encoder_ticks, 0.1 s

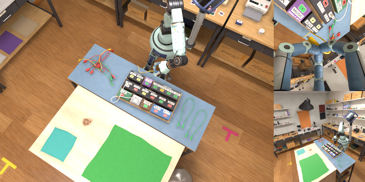R joints -37 7 106 -42 76 116, 398 109 252, 23 -55 -80, 39 -70 60, 0, tips 0 -7 131, 8 3 135, -8 2 135. Torso joints 255. Base. Camera 1095 351 1626, -34 -18 -92, -52 85 2
1631,2125,3253,1567,2909,3363,0,0,-7,131,8,3,135,-8,2,135,255,0,0,2048

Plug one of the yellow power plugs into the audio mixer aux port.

1586,2212,3227,1547,2914,3487,26,0,12,114,-22,-13,98,23,-13,97,255,0,0,2048
